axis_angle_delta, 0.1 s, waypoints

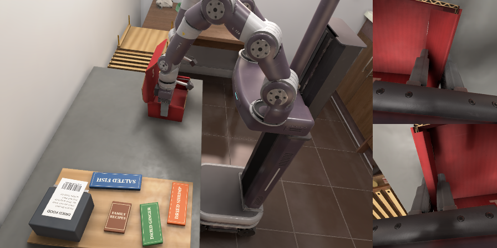R 406 -141 918, 0 -2 -100, 8 100 -2, 13. L 421 75 922, 0 7 -100, 9 99 7, 24. Base. Camera 376 850 1636, -5 -71 -71, -99 -5 11

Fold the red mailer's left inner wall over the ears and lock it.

right position: -0.1 -0.1 -0.6; rotation: -0.71 0.70 0.07 0.6; gripper: 0.7
left position: 0.0 0.4 -0.6; rotation: 0.99 -0.17 -0.01 1.7; gripper: 2.0
base: 0.0 0.0 0.0
